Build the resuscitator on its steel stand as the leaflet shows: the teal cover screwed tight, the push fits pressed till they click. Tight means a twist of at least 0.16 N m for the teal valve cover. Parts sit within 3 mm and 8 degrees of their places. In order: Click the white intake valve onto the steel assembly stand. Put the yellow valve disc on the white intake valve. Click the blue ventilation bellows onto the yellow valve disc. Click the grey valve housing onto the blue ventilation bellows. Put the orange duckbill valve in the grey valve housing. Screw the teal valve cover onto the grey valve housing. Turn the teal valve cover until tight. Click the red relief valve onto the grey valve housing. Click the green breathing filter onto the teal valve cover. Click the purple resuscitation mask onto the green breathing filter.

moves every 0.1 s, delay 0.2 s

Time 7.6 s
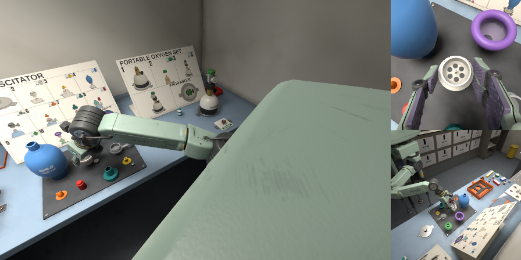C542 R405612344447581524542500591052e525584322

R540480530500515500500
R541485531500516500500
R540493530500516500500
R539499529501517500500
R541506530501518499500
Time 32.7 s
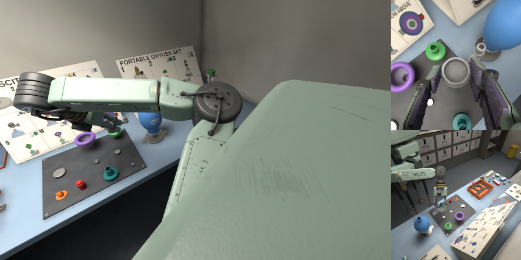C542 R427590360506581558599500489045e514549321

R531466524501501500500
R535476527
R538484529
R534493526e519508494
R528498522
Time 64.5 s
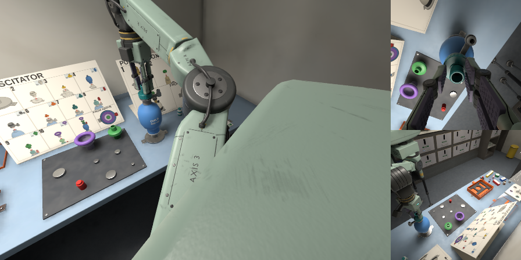C542 R456567383501600500597500474030e508542319

R500500499500444500500
R500500499500444500500
R500500499500442500500
R500500500500444500500
R500500500500443500500e501499499
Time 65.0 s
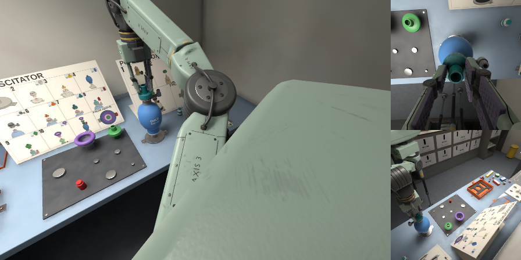C542 R456567383500600500572500570030e508544320

R500500500500444500500
R501500500501443500500
R500500500500444500500
R500500500500443500500
R500500500500444500500
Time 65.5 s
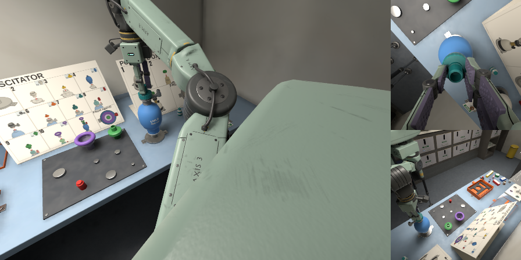C542 R456567383500600500489500599030e509545320

R501500500500443500500e501495497
R501500500500443500500
R501499500500443500500
R500500500500443500500
R500500500500445500500
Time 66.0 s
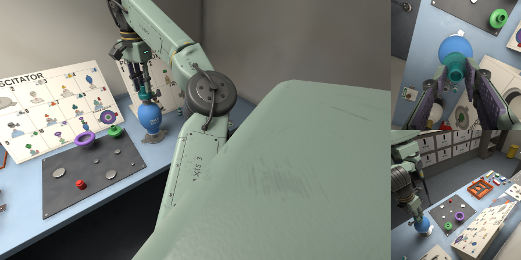C542 R456567383499600500409500542030e509544320

R500500500500455500500
R500500500500466500482
R500501500501483500500
R500501500501497500500
R500500500500512500500
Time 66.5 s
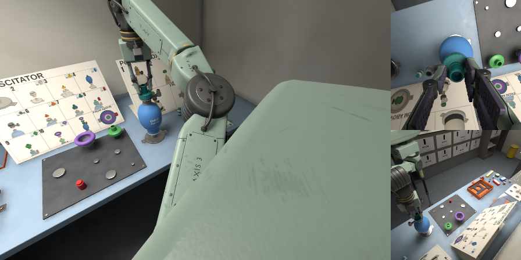C542 R456567383500600499409499458030e508546321

R500501500499525500500
R500501500500539500500
R500501500500550500500
R500501500500556500500
R500501500499556500500
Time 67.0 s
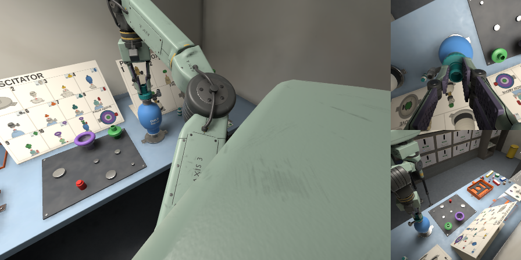C542 R456567383500600500401499485020e508545321

R499501500499556500500
R499501500500556500500
R499501500500556500500
R500501500500557501500
R500501501500556501500
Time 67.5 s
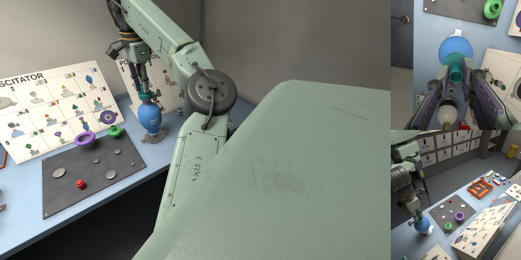C542 R456567383500600500435500576020e509543320

R499501501500556500500
R499501501500556500500
R499501501500556500500
R500501501500556501500
R499501501501556500500
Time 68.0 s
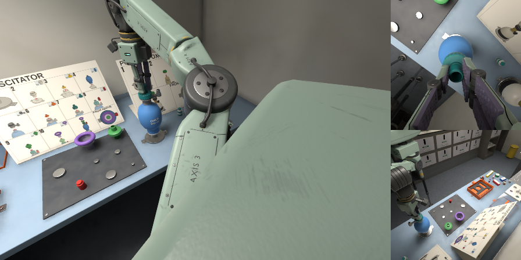C542 R456567383500600500531500595020e509541319

R499501501501555500500e501498499
R500501501500556500500
R500501501500558501500
R500501501501557500500
R500501501501557500500e501504502
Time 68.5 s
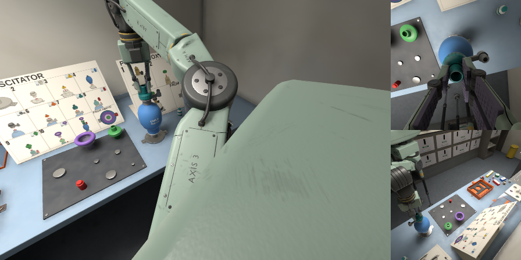C542 R456568383501600500597499524020e508539318

R500501501500557500500
R500502501500557500500
R500502501501556500500
R501502501500556500500e501504502
R501502501500558500500
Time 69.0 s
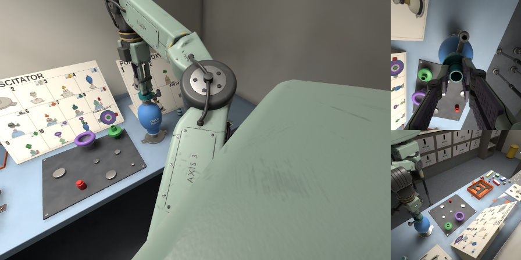C542 R456568383501600500571499430020e508538318

R501502501500557500500
R500502500500557500500
R501502500500547500500e501501501
R501502501500534500500
R501502501500520500500
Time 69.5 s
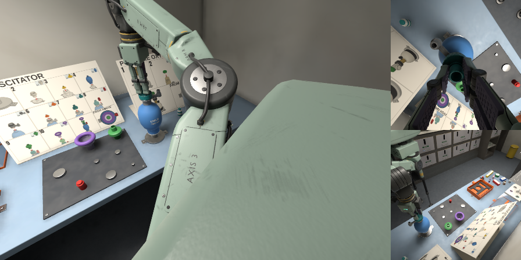C542 R456568383500600500471500404021e509538317

hold
R500502500
hold
R500502501500501500510
R500501501
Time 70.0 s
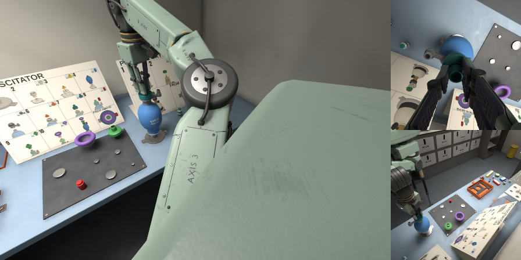C542 R456568383500600500450500413020e509538317

R500499500
R500492499
R500483499500499500500
R499473499500497500500e485495501
R496470495501494498506e484494500
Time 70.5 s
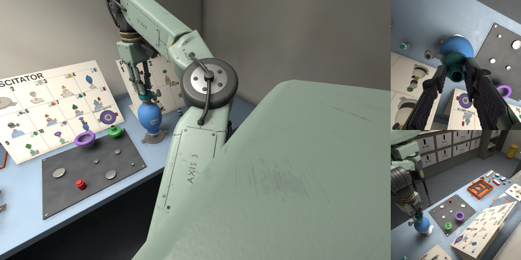C542 R456567383500600500449500414030e508537317

R488484483503484495500e498499500
R479500470506472492500e511505501
R474516464507466491500e518509501
R472522463507465491500e515507500
R472526463507465491500e512506500
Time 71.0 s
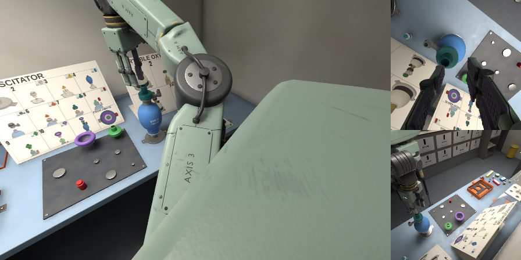C542 R451558377505600505470506405036e506536317

R473528463507463490500e508507501
R474529464507462490500e506508502
R474529466507462490500
R475529468507462490500
R477529470507463490500
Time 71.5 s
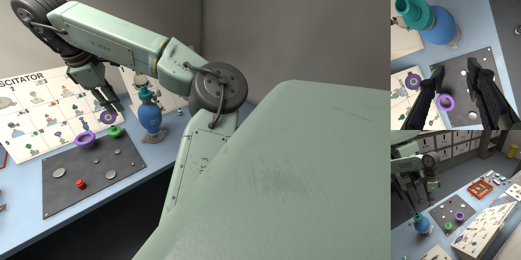C542 R436572356513595528543520412036e512540317

R476532469507462490500
R476533469507462491500
R475533468507463491500
R475534467507463491500e491520511
R475534467506466491500e486521512
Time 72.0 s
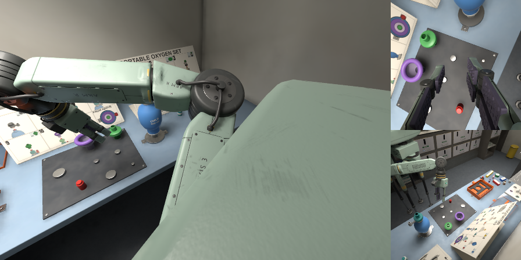C542 R425587341506589546588518456036e511543319

R475534468506469492500
R478530471505474493500
R482525475503480495500
R486519481502486497500
R490513487501491498500
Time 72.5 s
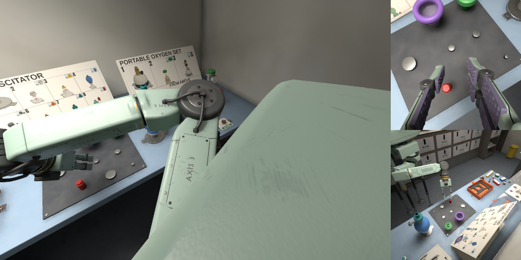C542 R411605323488582555598503517036e502551324

R495507494
R498502498500498500500
R500500500
hold
R500501500
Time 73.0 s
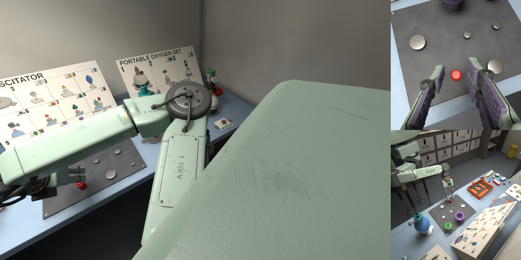C542 R408610319484582555596500529036e499552325

R500507500
R500515500
R500520500
R500522500
R501518500
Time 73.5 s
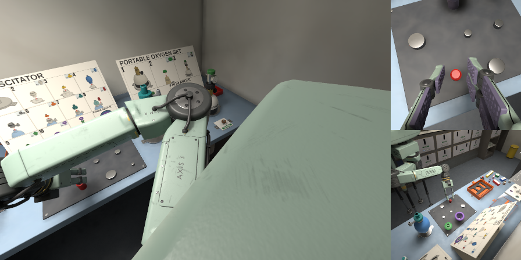C542 R408613319483582555596500529036e499553325

R501512500500500500476
R500507500
hold
R500501500
hold
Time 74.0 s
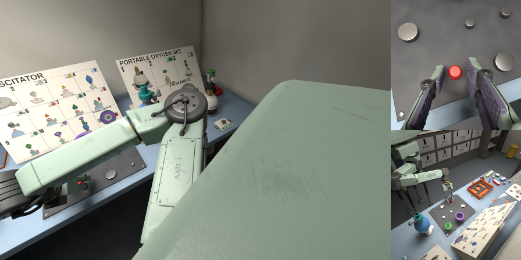C542 R408621319483582555596500529032e498557326

hold
hold
hold
hold
R500490500
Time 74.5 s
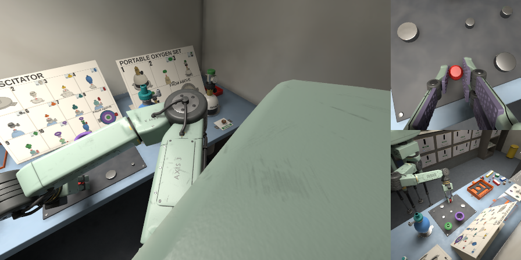C542 R408621319483582555596500529021e498557326

R500479500500501500500
R504466503500502500500
R509458508500504500500
R519457516500508500500
R528459524500511499500
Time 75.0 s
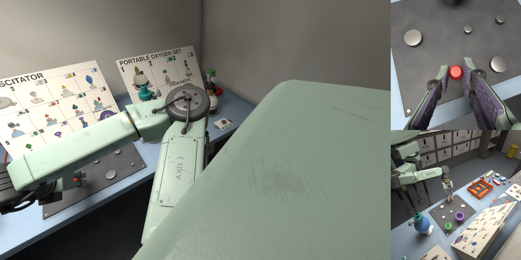C542 R409613319484582555596500528021e499553325

R534463528500512500500
R537465530500512500500
R537466531500513500500
R538466532501514499500
R537466531501515499500
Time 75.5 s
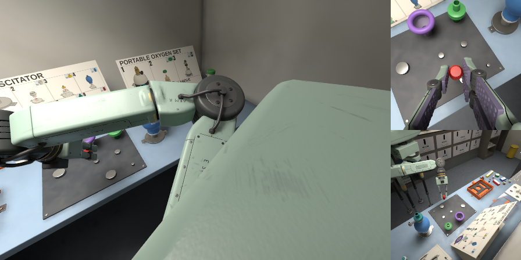C542 R425591332495582557600501508021e518545318

R537466530501515499500e518493489
R537466530500514500500e514500493
R537466530500515500500e512499494
R537467530501515499500e508497494
R537467532501515499500e504499497
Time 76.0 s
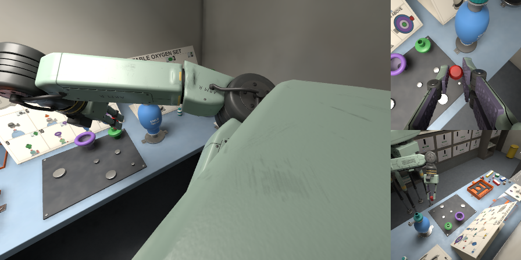C542 R442575347508582556599501485021e526543313

R535472537501515499500e501499499
R532478542501515500500e495500503
R525490547501515499500e490502506
R518501551501514499500e485501508
R510510549501511499500e483497507
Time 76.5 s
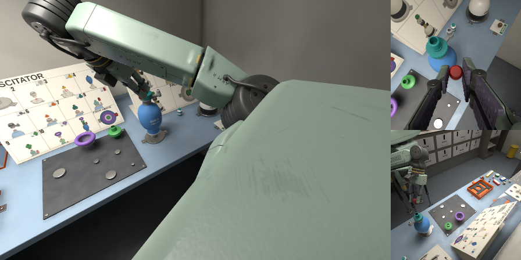C542 R461559365523582552591500459021e528543312

R504514542501508500500
R500513530502505500500
R498510520502503500500
R498506511
hold
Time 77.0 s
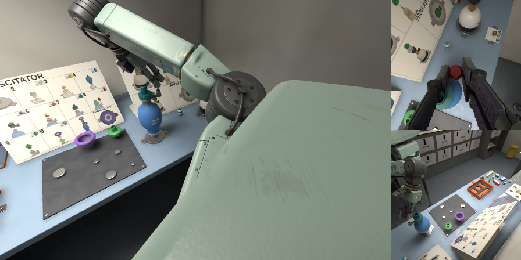C542 R466563387533583546582500443021e520543316

hold
hold
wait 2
R499500500
hold
hold
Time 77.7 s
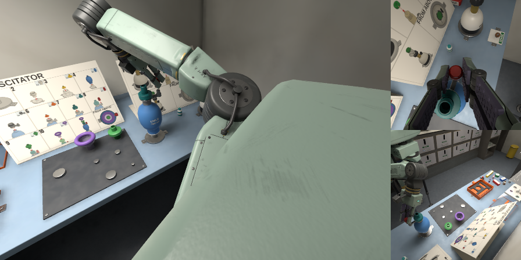C542 R466564390533582547581500442021e519544317

hold
R500505499499500500500
R499509498
R499510499
R500508500
R500509500
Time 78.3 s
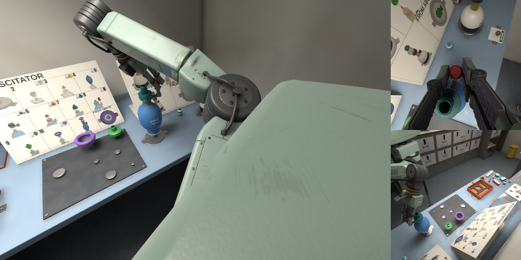C542 R465567390533582546581500442021e519545317

R499511500
hold
hold
R500500499
hold
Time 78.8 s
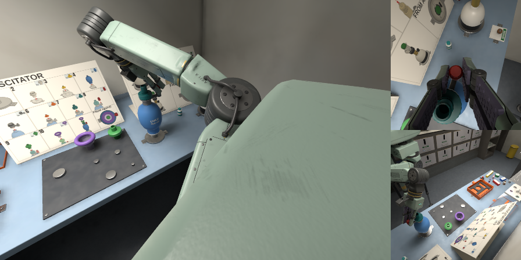C542 R465571390533582546581500442021e520547318

R499501500
R500504501
R500508501
R501513502
R501516502
R500517502
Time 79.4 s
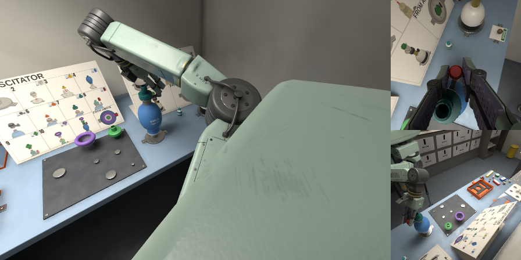C542 R465571390533582547581500442021e520547318

R500515502
R500510502
R500504501
R499500500
R499496500
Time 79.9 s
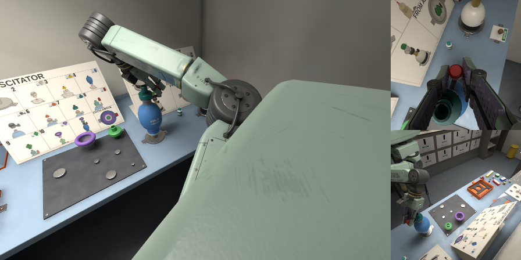C542 R465572390533581548581501442021e520547318

R499495500
hold
hold
R499498500500500500510
R499499499
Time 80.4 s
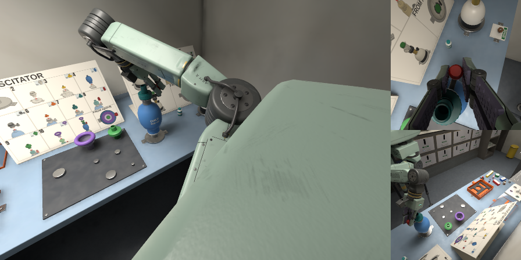C542 R465572390533583546581500442021e520547318

R497493496
R494486492
R490476487
R485468483500499500540
R474467483500494500540
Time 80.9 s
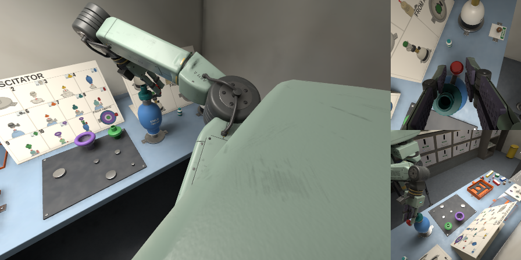C542 R463566387533583546581500442031e518544317

R462471485501489500540
R455489491501486500535
R452507497501484500500
R458521500501482499500
R467528500501481500500
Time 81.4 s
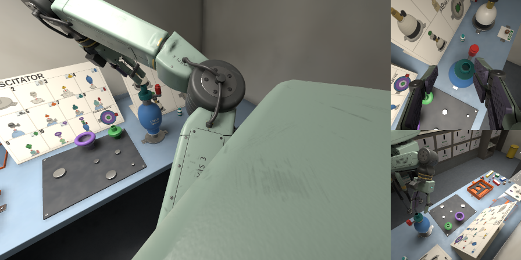C542 R444557380523582552591500459067e508539318

R475533500501480500500
R476538500501480500500
R475542500501481500500
R473545500501481501500e507531509
R473547500500480501500e505533509
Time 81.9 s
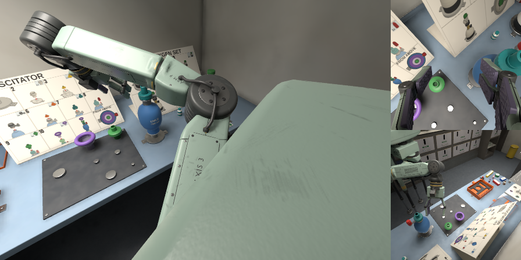C542 R430572380507581558599500489076e509546321

R473549500500480501500
R477546499501483500500
R483541499501487500500
R489533499500491500500
R495523500500495501500
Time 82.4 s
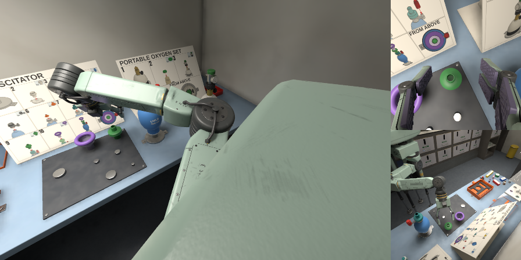C542 R417597380488580558598499522076e511562325

R498512500500497501500
hold
hold
hold
hold
hold
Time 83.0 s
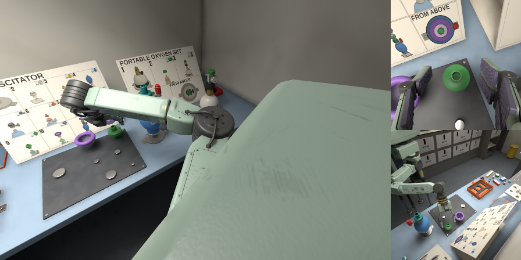C542 R414605380483580557596500529076e513568326

R501500500
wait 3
R500508500
R500518500
R501526500
R501527500
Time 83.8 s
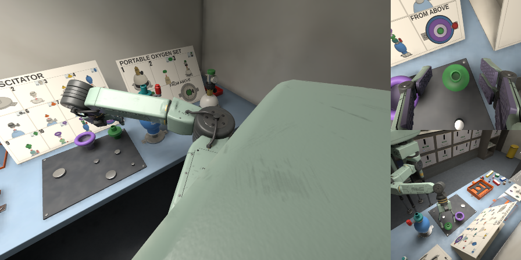C542 R415606380483580557596500529076e513569326

R501523500
R499516500500500500470
R500509499
hold
R500500500
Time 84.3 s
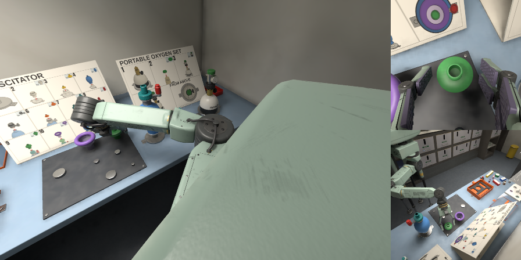C542 R415618380483580557596500528073e514575326

hold
hold
hold
hold
hold
